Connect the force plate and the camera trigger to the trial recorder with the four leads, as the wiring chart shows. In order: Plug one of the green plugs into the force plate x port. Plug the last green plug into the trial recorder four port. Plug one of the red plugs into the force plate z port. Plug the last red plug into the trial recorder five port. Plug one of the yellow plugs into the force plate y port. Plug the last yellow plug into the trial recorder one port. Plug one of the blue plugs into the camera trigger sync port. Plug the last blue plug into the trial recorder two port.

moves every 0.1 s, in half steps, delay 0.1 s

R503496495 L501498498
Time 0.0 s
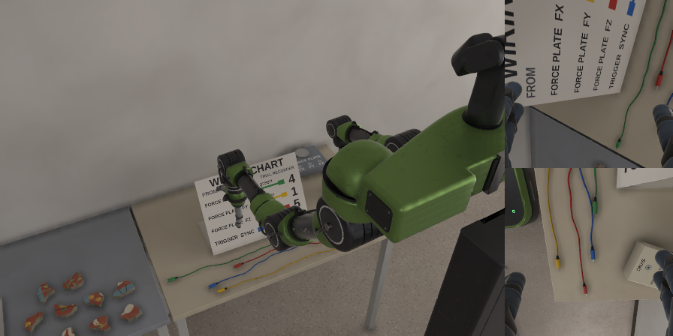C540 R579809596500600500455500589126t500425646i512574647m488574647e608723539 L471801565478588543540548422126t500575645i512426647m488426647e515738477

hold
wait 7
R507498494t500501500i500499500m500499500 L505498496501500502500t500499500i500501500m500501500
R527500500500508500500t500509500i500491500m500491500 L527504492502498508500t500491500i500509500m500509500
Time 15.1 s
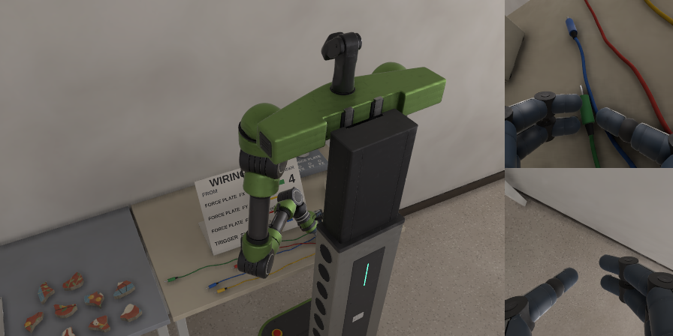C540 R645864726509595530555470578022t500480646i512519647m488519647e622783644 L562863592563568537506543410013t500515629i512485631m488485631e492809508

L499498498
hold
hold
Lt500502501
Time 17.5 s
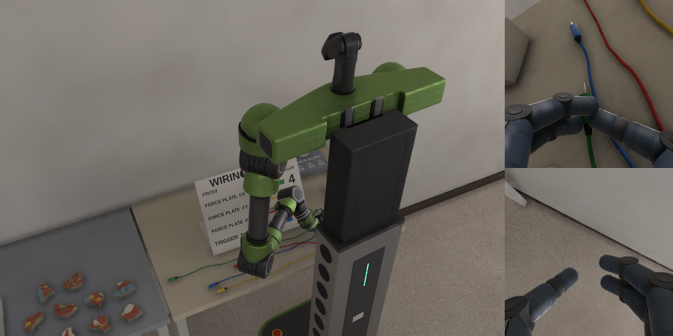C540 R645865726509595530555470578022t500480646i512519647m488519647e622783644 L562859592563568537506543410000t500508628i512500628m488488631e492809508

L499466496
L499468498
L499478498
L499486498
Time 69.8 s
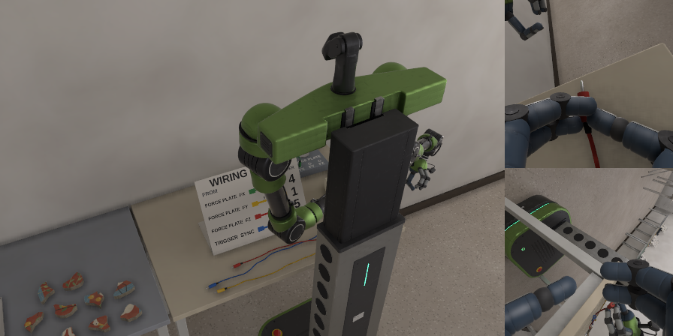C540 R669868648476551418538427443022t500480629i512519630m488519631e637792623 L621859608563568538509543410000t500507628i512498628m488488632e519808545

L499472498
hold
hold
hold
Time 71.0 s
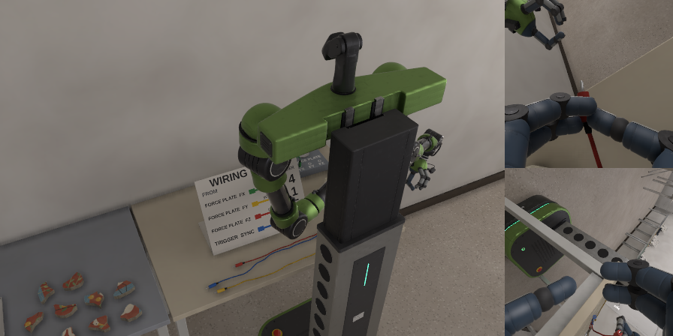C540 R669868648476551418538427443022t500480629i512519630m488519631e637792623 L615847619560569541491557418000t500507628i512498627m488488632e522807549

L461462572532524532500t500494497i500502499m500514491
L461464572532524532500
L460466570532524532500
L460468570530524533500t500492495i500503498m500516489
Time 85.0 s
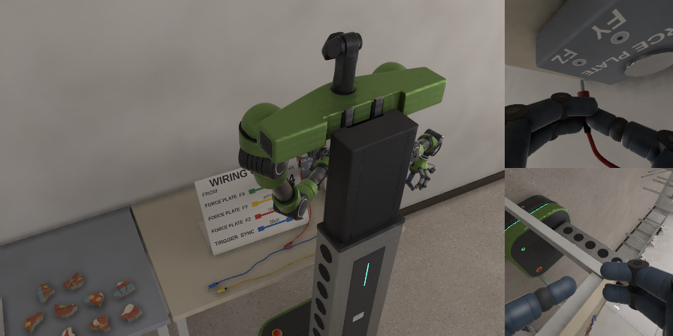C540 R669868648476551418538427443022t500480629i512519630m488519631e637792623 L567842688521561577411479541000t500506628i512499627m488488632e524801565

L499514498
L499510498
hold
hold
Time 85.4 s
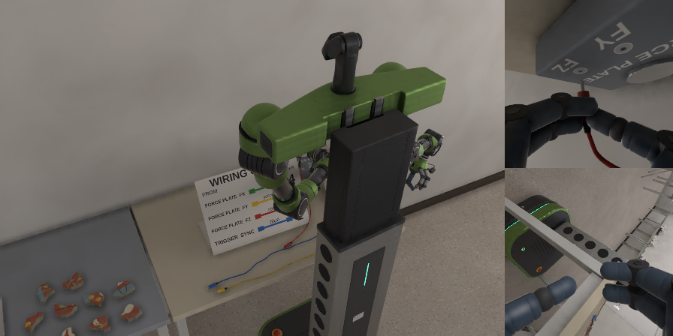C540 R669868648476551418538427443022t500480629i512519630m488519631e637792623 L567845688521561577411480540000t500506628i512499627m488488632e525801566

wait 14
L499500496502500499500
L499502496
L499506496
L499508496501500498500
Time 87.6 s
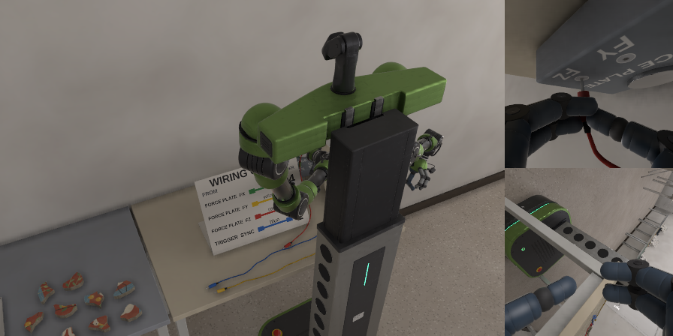C540 R669868648476551418538427443022t500480629i512519630m488519631e637792623 L567847688521560577411480540000t500506628i512499627m488488632e525801566

hold
hold
hold
L499502496t500490493i500504498m500514492
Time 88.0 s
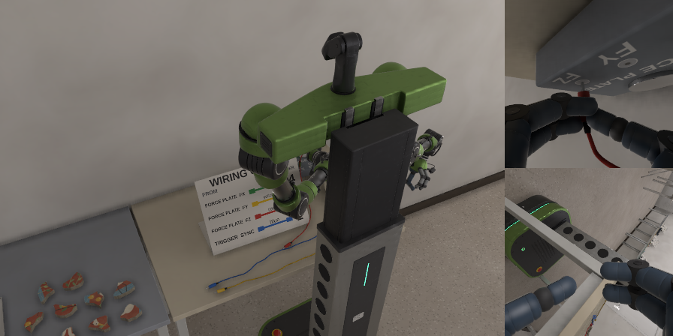C540 R669868647476551418538427443022t500480629i512519630m488519631e637792623 L567848688522560577411480540000t500507628i512499627m488488632e525801566

L499504498t500488491i500505497m500516491
L498506499t500486490i500506496m500517490
L498508499t500485489i500507496m500519489
L498508499t500483487i500508495m500520488
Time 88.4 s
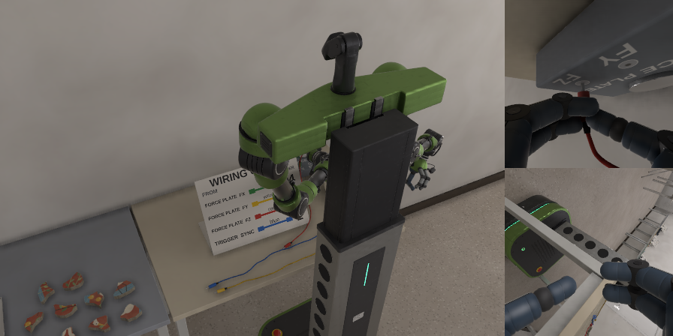C540 R669868647476551418538427443022t500480629i512519630m488519631e637792623 L567848688522560577411480540000t500506627i512500627m488488632e525801566

L499508498
L499508498
L499506498
L499508496
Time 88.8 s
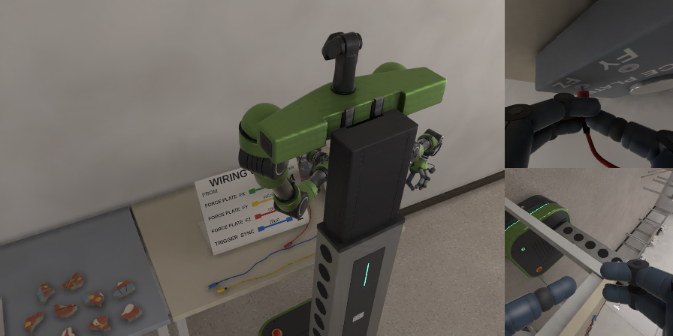C540 R669868648476551418538427443022t500480629i512519630m488519631e637792623 L567849688522560577411480540000t500506627i512501627m488488632e525801566

L499510496
L499512496
R499498498 L499514496
L499516496
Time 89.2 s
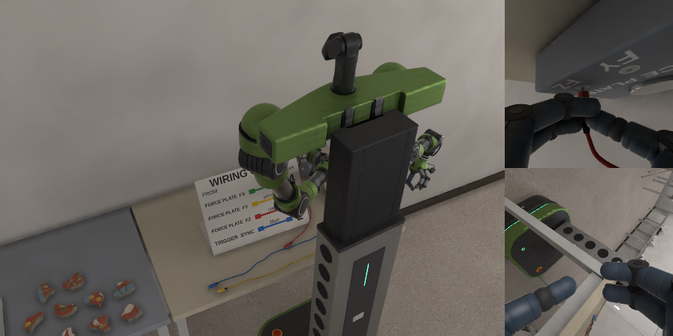C540 R669868647476551418538427443022t500480629i512519630m488519631e637792623 L567849688522559578410480540000t500506627i512501627m488488632e525800567

L499518496
hold
L499516496
L499514496
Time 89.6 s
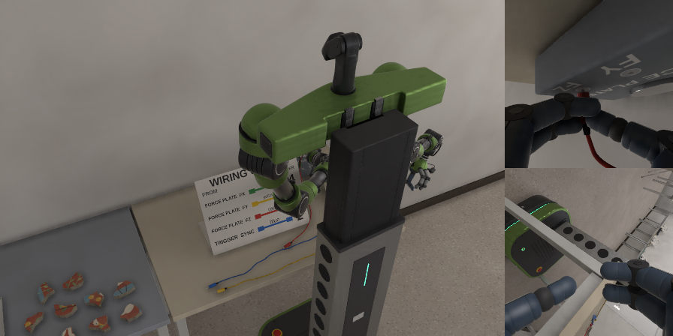C540 R669868647476551418538427443022t500480629i512519630m488519631e637792624 L567850688522559578410480540000t500506627i512501627m488488632e525800567

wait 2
L499506496
L499504496t500490492i500501498m500514491
L499502496t500503499i500489502m500502496
L499498496t500513502i500482504m500494499
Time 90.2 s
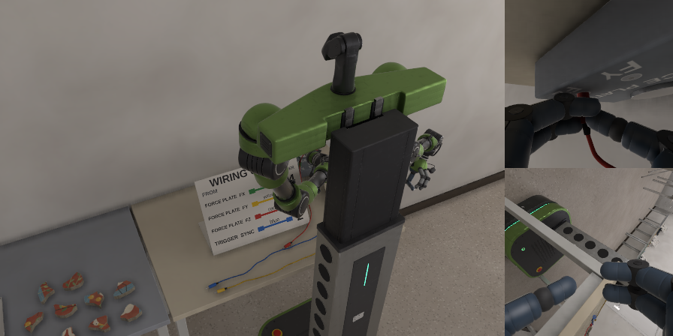C540 R669868647476551418538427443022t500480629i512519630m488519631e637792623 L567851688522559577410480540000t500506627i512500627m488488632e525800567

L499494496t500515503i500482504m500493499
L497488497t500513503m500492500
L497486490t500505501m500496500
L495484485i500498500m500499500
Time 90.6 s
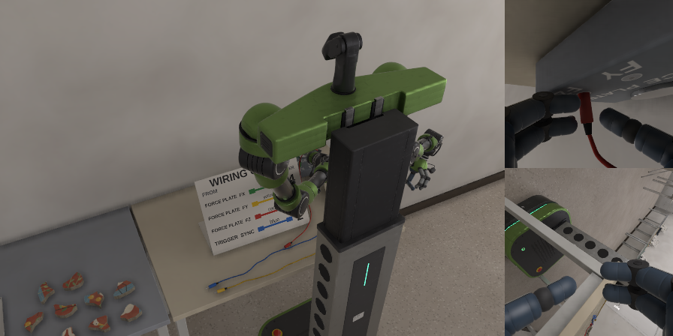C540 R669868648476551418538427443022t500480629i512519630m488519631e637792623 L567850688521560577411480540021t500520629i512483630m488482630e525801567

L493480475t500499500
L490474465
L487460450
R496498499 L486448431501500502500
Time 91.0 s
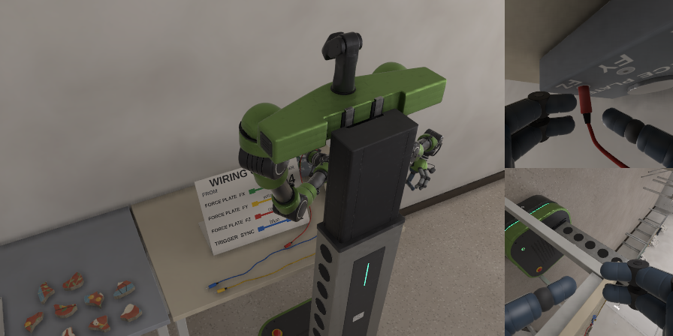C540 R669868647476551418538427443022t500480629i512519630m488519631e637792623 L566848685521560577411480540023t500521630i512481631m488481630e523802563

R478500511509500504500 L485430415499500504500
R455504526519498509500 L488418401498500509500
R423504543532496516500 L496402401496498516500
R400502557539494520500 L498390407495494524500
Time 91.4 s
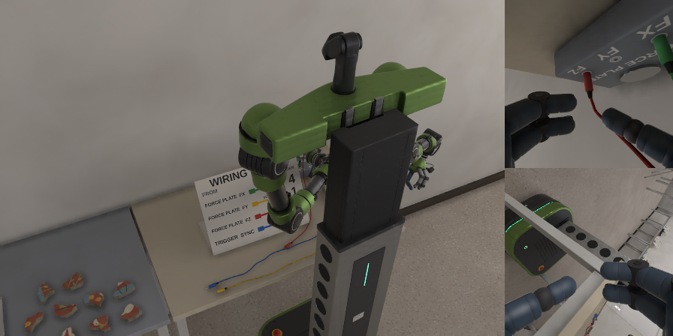C540 R665868650475555420540431440022t500480629i512519630m488519631e633795621 L564837671520561577411478540022t500520630i512481631m488481630e517808550

R381492564545492524500 L480382425491482528500
R371484565547488526500 L451380441491470526500
R362472561550484529500 L420386455489460518500
R356462557552480528500 L397392461490456509500
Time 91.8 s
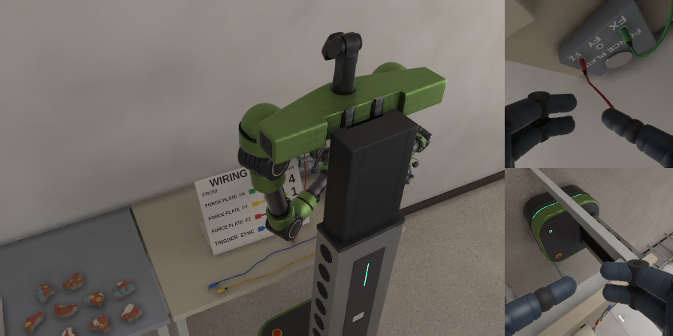C540 R647868661471569434551452428022t500480629i512519630m488519631e622802615 L560819660504566575411468533022t500520630i512481631m488481630e518808549

R350450550553476530500 L380398468493452498500
R348440543552472528500 L370406476499450490500
R346432535550468529500 L362412484506450486500
R347424526550466529500 L357420490513452481500
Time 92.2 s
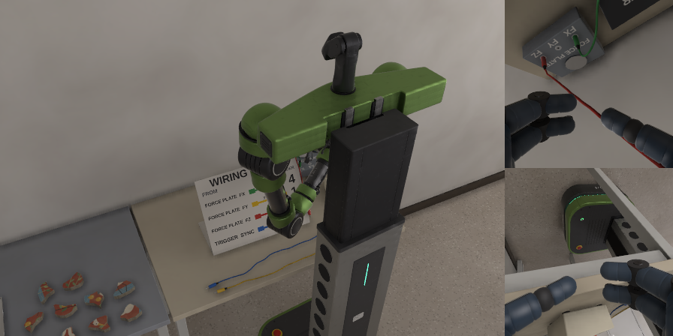C540 R627862669468580449564478426022t500480629i512519630m488519631e614806608 L544805655488569572406469514022t500520629i512481631m488481630e518808551

R346418516548462530500 L354428491521452479500
R346414510548460528500 L348434486525454478500
R348412499547456526500 L346440479527456479500
R348408493547454524500 L342446473528456481500t500502500
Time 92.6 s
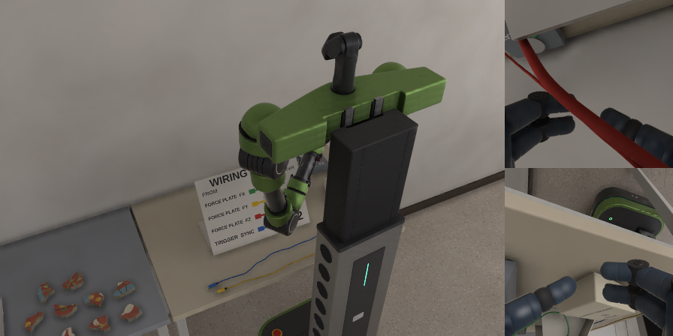C540 R600848673464587466580510441022t500480629i512519630m488519631e605810599 L518792654476563573403481484021t500519629i512481631m488481630e513808552

R349408484547450524500 L342456472528456481500
R352408479546450522500 L341464470528456481500t500502500
R354408472546448522500 L343472469528456481500
R354408466545446520500 L343478469528454481500
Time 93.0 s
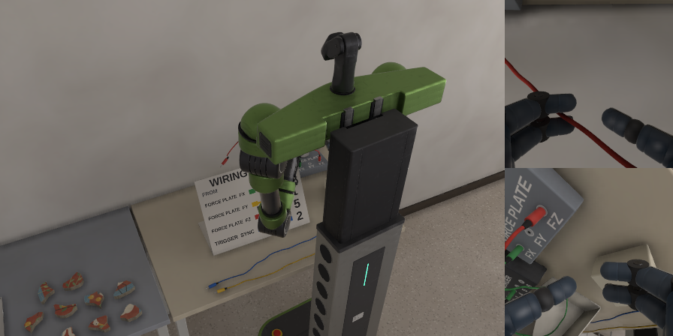C540 R576834671462590479590531470022t500480629i512519630m488519631e601811594 L493785650464555575408495460023t500521629i512481631m488481630e507809550

R357408459545444520500 L343484469528454483500t500499500
R357408452545442520500 L340488468530452483500
R359408446545442520500 L340494468530452483500
R361410439545442520500 L340498466530452483500
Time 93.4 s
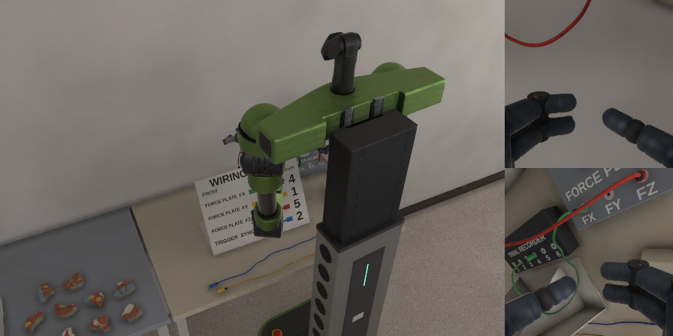C540 R556822666458590488591542502022t500480629i512519630m488519631e599811593 L471783646453549573419510442023t500521629i512481631m488481630e504809549

R365410431546444522500 L342504465530454483500
R370412426546444522500 L344508465530456483500
R376412418545444524500 L346510464530456483500
R380412410545444524500 L348514465532458482500
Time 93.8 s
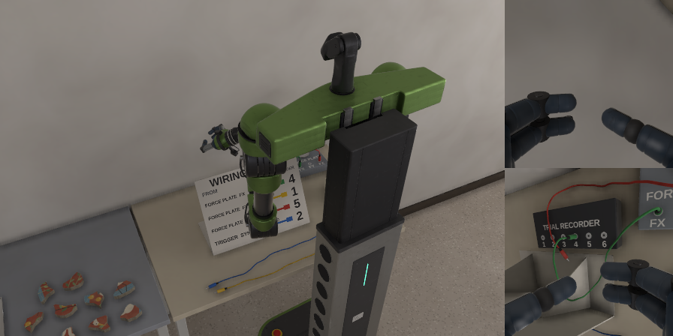C540 R535808657451587497579546540022t500480629i512519630m488519631e595811594 L445783641439542567438528427023t500520629i512481631m488481630e498809550

R385414400543444527500 L350516465532460482500
R391418392544444529500 L356520465532462482500
R397424382542444529500 L367520466532466482500
R405432374543444531500 L382518468528470483500
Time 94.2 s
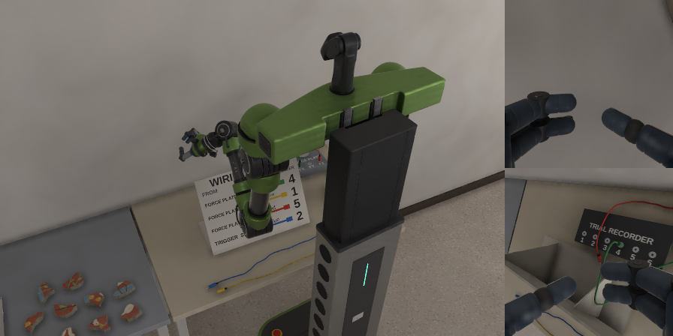C540 R516794642441580501556541572022t500480629i512519630m488519631e591810595 L421785635429537560459547422023t500520629i512481631m488481630e493809551

R412446363543442533500 L405516474525478486500
R420466357546440535500 L429510479520484490500
R434502355547438532500 L459506487512490492500
R451540360548440528500
